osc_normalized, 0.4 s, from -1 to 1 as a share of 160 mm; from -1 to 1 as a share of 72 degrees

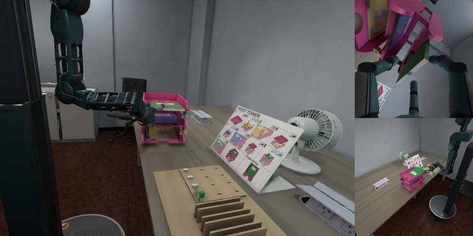R 414 71 985, 55 83 -5, -2 7 100, 76, tips 0 -46 152, 40 23 153, -40 23 152. Base. Camera 215 -824 1211, 33 90 -27, 94 -32 7

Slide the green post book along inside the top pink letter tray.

[0.207, -0.160, -0.015, -0.110, 0.068, 0.194, -0.03, 0.000, 0.000, 0.000, 0.000, 0.000, 0.000, 0.000, 0.000, 0.000, 0.000, 0.000, 0.000]
